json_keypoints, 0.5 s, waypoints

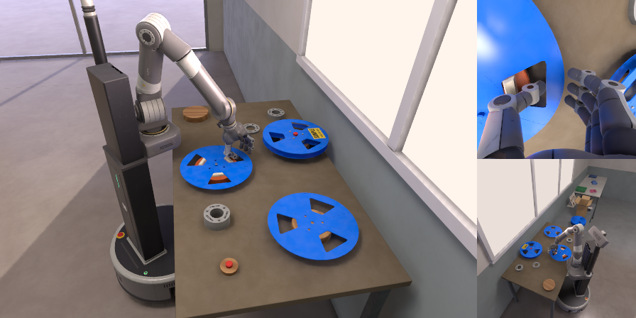R 346 -302 47, 35 0 -94, 94 1 35, 40, tips 0 -32 174, 30 29 178, 0 31 178, -30 29 178. Base. Camera -477 -1289 937, 51 62 -59, 78 -63 1
{"arm": {"points": [304.1, -302.9, 159.2, 317.7, -302.6, 36.2, 374.0, -302.0, 57.1], "thumb": [0.0, -32.1, 174.2], "index": [30.3, 28.8, 177.7], "middle": [0.0, 31.3, 178.3], "ring": [-30.3, 28.8, 177.6]}, "base": [0.0, 0.0, 0.000]}

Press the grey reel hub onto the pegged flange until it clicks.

{"arm": {"points": [342.9, -282.8, 210.1, 318.9, -282.8, 75.5, 443.1, -281.8, 117.1], "thumb": [0.0, -67.9, 175.2], "index": [30.3, 66.3, 178.0], "middle": [0.0, 66.9, 177.6], "ring": [-30.3, 66.3, 177.9]}}
